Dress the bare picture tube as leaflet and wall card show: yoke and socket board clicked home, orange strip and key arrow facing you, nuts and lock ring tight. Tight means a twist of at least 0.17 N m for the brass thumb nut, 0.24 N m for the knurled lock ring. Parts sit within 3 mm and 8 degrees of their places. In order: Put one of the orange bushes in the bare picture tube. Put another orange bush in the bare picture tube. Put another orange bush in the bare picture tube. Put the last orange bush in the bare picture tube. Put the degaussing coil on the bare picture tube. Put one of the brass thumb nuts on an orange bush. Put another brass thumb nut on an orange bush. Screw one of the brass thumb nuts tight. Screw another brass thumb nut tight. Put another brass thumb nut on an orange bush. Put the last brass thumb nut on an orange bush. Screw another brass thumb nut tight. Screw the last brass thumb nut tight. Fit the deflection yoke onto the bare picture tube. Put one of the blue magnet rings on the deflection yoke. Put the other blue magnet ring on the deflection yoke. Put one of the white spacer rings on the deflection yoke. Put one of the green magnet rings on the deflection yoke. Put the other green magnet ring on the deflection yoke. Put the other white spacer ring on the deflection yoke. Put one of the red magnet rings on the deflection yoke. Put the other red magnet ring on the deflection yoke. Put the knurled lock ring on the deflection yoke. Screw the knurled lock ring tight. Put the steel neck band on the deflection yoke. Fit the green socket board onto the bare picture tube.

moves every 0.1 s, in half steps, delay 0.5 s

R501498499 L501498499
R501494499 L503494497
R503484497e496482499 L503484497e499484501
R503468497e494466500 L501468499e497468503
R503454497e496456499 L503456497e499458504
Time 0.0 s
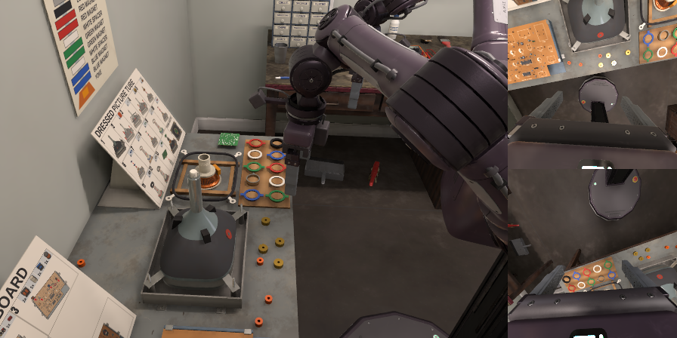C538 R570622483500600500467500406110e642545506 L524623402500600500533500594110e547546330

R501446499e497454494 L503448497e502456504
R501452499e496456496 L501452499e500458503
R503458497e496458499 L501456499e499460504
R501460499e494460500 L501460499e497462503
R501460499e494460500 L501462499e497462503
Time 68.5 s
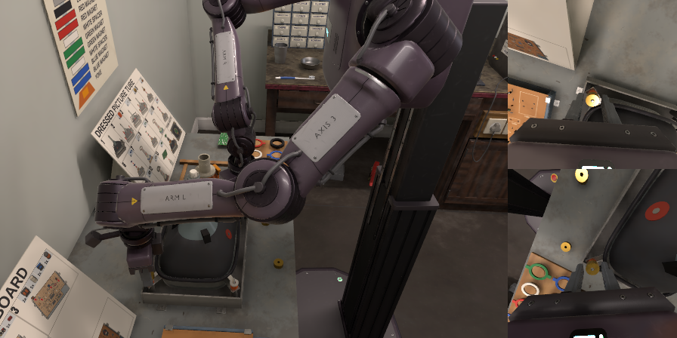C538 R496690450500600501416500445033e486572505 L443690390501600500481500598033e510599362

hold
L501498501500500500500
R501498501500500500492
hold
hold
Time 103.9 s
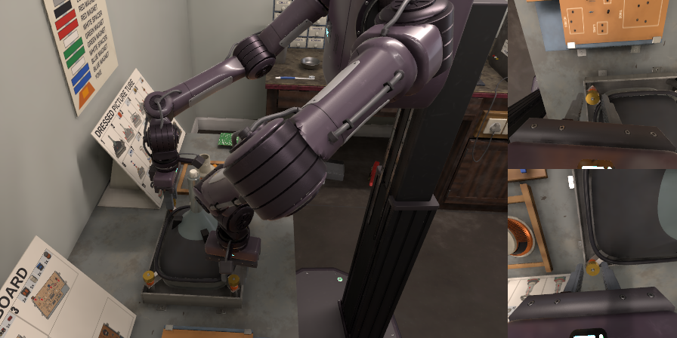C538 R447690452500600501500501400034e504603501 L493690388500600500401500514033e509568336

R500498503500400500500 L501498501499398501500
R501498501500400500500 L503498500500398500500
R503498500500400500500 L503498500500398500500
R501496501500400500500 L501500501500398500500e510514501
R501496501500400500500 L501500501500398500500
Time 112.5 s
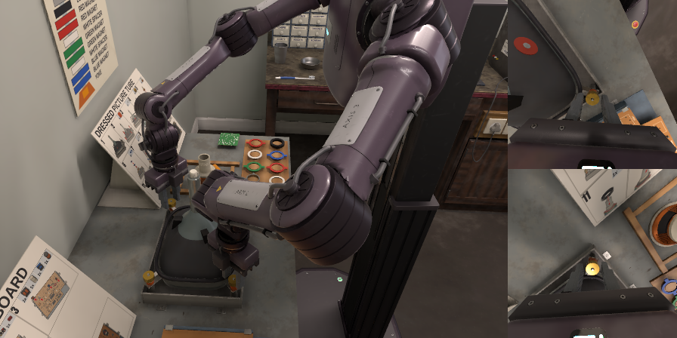C538 R447690452500600500545500590033e492587501 L492690388500600500586500448033e523581331

R504498501500400500500 L500498503500398500500
R503498503500400500500 L503500503500398500500
R503498503499402499500 L503498503500398500500
R503498503499400499500 L503498503499396499500e507512504
R501496501500402500500 L503498503499400499500
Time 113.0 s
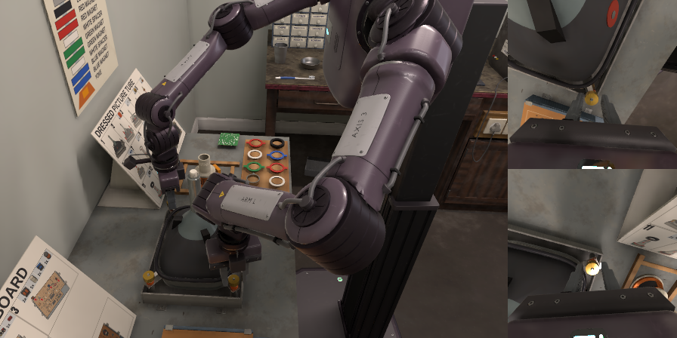C538 R447690452500600501451499587033e489581499 L493690388500600500590500543033e527585331

R503498503500420500500 L500498503500418500500
R503498503500442500500 L503500503500438500500
R504498501500468500500 L501498501500466500500
R504498501500490500500 L501498501500490500500
hold
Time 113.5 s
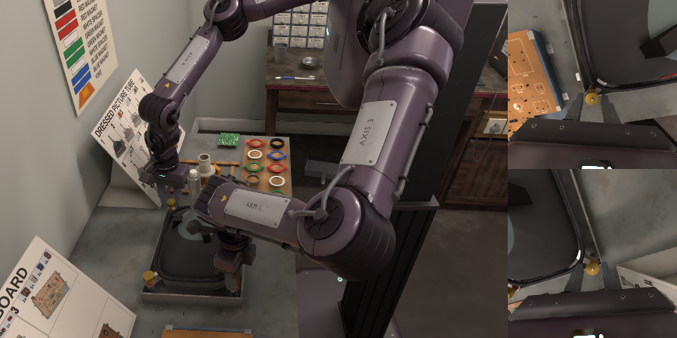C538 R447690452500600500401500510033e486574496 L493690388500600500514500599033e531589331

R501498501500500500483 L503498503500500500484
hold
R503498503
hold
hold
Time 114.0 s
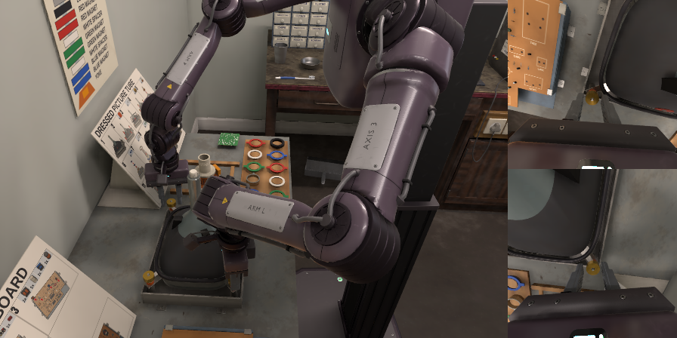C538 R447690452500600500402500482033e486572495 L493690388500600501485500599033e532590331

hold
hold
L502498504500502500490
R503498503500500500490
hold
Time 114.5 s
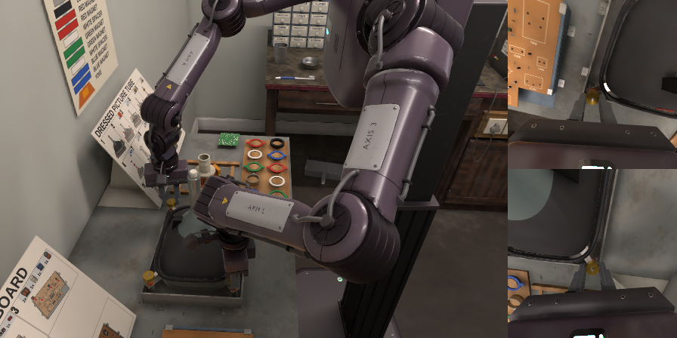C538 R447690452500600501402500482024e486572494 L493690388500600500484500599024e532590331

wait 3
R503498503499524501500 L503498503499524501500
R503498503499552501500 L503498503499550501500
R503498503500574500500 L501498501500576500500
R503498503500590500500 L501498501500594500500e479484499
R503498503500600500500 L500498503501602501500
R503498503500602500500 L500498503501604501500
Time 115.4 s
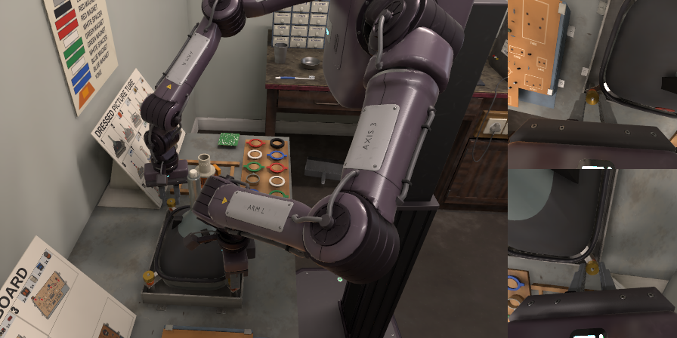C538 R447690452500600501401500484024e486572495 L493690388500600500488500599023e532590331

R503498503499600501500 L503498503500604500500
R503498503499600501500 L503498503500602500500
R503498503500600500500 L503498503500602500500
R503498503500600500500 L503498503500604500500e479484502
R503498503500600500500 L503498503501604501500
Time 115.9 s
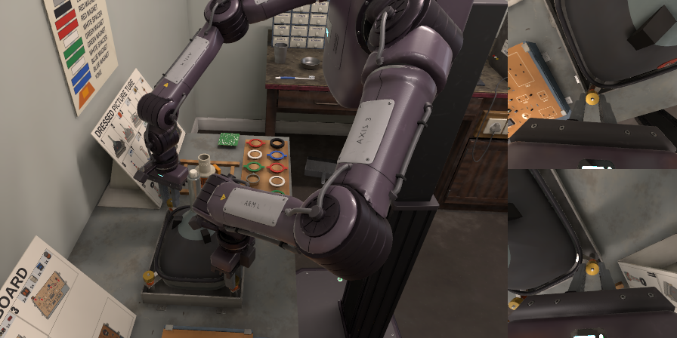C538 R447690452500600501415500553024e488577497 L493690388500600500556500583023e529587331

R503498503500600500500 L503498503501602501500
R504498501499600501500 L502498504500602500500
R504498501499600501500 L502498504500604500500
R504498501500600500500 L502498504501604501500e479484505
R504498501500600500500 L502498504501602501500
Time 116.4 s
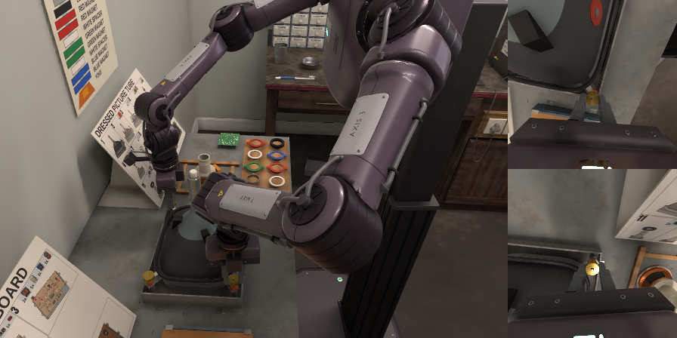C538 R447690452500600500505500600023e491585500 L492690388500600500599500488022e524582331

R504498501500600500500 L502498504501602501500
R503498503499600501500 L502498504501604501500
R503498503499600501500 L502498504501604501500
R503498503500600500500 L502498504501602501500e478482509
R504498501500600500500 L502498504501602501500
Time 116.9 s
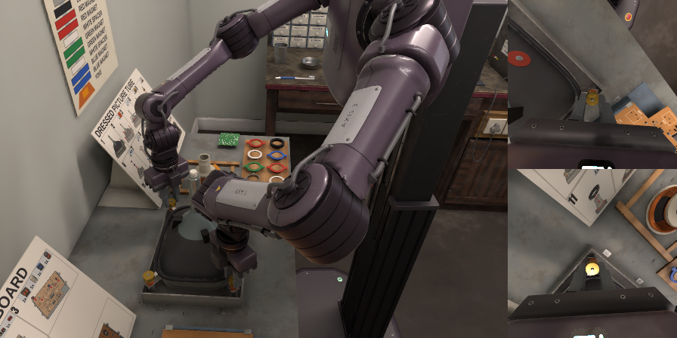C538 R447690452500600501580500560023e494590501 L492690388500600500553500415022e520579331

R504498501499600501500 L503498506501604501500
R504498501499600501500e511512494 L503498506501604501500
R504498501499600501500 L503498506500602500500
R504498501500600500500 L503498506500602500500
R504498501500596500500 L503498506501600501500
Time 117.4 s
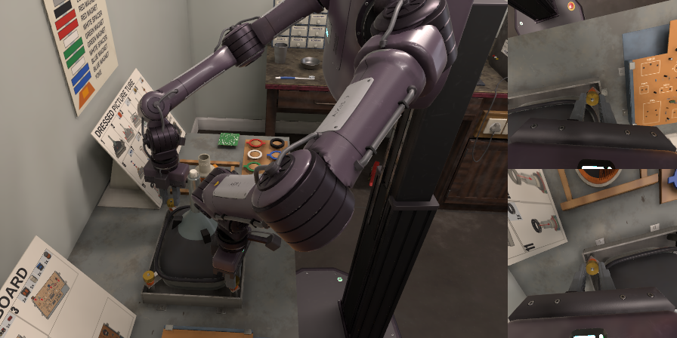C538 R447690452500600501595500469022e498595502 L492690388500600500458500409022e516575333

R504498501499582501500 L503498506503584500500
R504498501499560501511 L503498506501562499511
R503498503500532500500 L503498506500534500500
hold
hold
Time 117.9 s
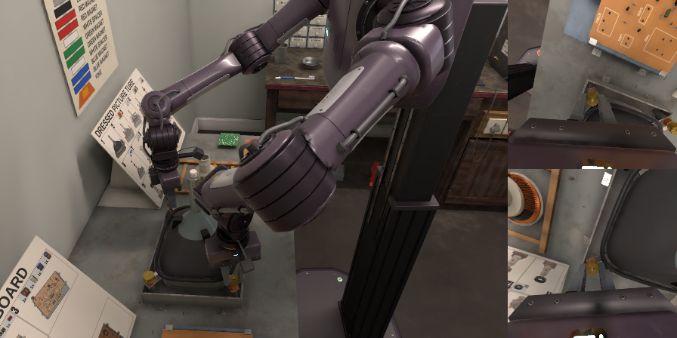C538 R447690452500600501519501402022e503602501 L492690388500600500400500495022e510569336

hold
hold
R503498500499496501500 L503498500500496500500
R503498500500476500500 L503498500500476500500e499500501
R503498503500452500500 L501498501500450500500
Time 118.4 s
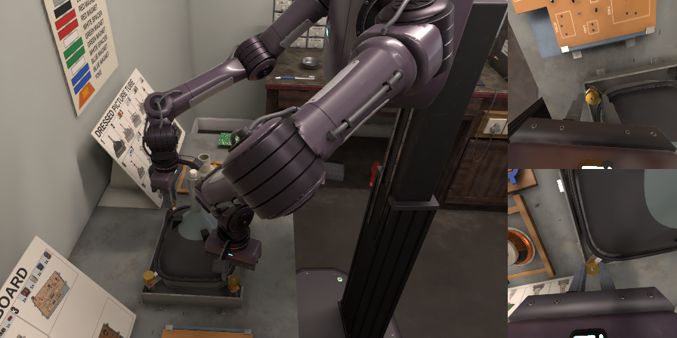C538 R447690452500600501481501402024e505603500 L493690389500600500406500533033e508568337

R503496503500426500500 L499498501500424500500
R502498504500408500500 L500498500500406500500
R500498503500402500500 L501498501500398500500
R503498503499402499500 L503500500499398499500
R503498503500400500500 L501500501499398499500
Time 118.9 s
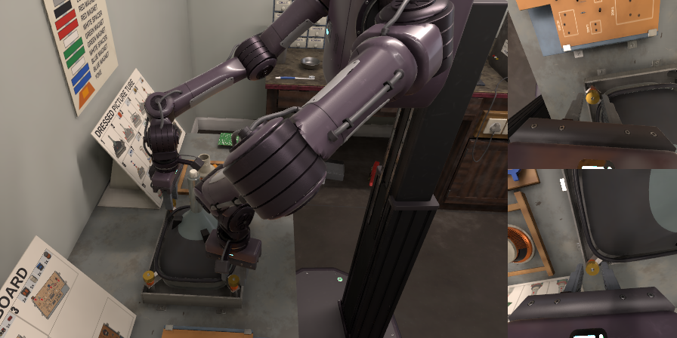C538 R447690452500600501489501401033e505603501 L493690388500600500403500526033e508568337

R502498504500400500500 L501498501500398500500
R501496501500400500500 L501498501499396501500e513514495
R501496501500400500500 L501498501500396500500
R501498501500400500500 L501498501500398500500
R501498501500400500500 L501498499499398499500
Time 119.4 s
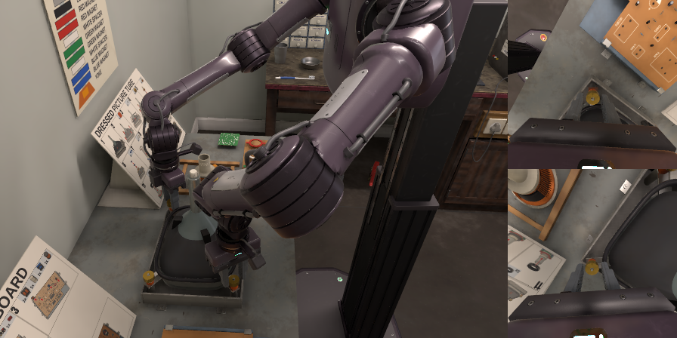C538 R447690452500600500567500426033e500598502 L492690388500600501418501443033e513573334

R504498501500398500500 L503498500499396499500
R503498503500400500500e481472488 L503500500500396500500
R501498501500400500500 L501500501500398500500
R501496499500400500500 L501498501499398499500e506512503
R503498503500400500500 L501498501499398499500
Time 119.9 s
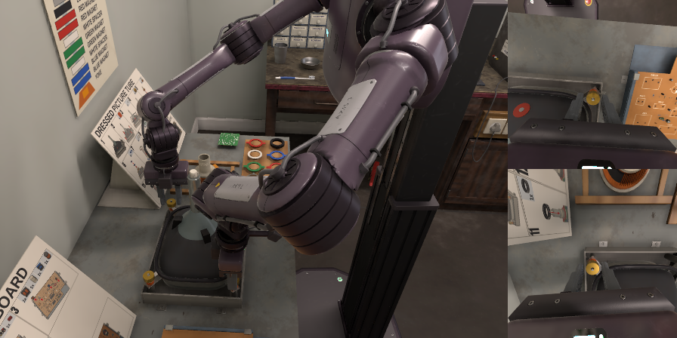C538 R447690452500600500597500523033e495592502 L492690388500600501513501401033e519578332

R502498504500400500500 L503498503500398500500
R503498503500400500500 L504498501499398501500
R503496500500400500500 L504498501499396499500
R504498501500400500500 L501498501499396499500
R503498500500400500500 L501500501500398500500e507512504
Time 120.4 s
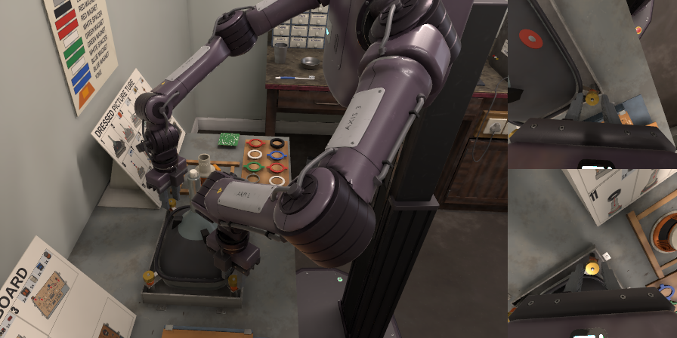C538 R447690452500600500545500589033e492586500 L492690388500600501586500448033e523581331

R501498501500400500500 L502500504500398500500
R503498503500400500500 L502498504500398500500
R503498503499400499500 L503498503500398500500
R503496503499404499500 L503498503500400500500
R504496501500420500500 L503498503500416500500e504508504
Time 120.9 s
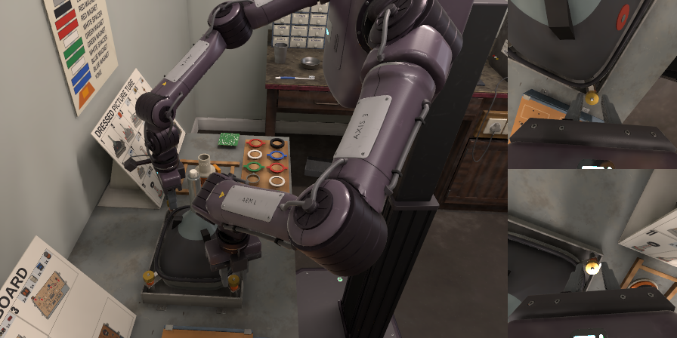C538 R447690452500600501443499582033e488579498 L493690388500600500585500552033e528586331

R503498503500442500500 L501498501500438500500
R501500501500468500500 L501498501500466500500
hold
R503498503
R503498503500500500482 L500498503500502500482
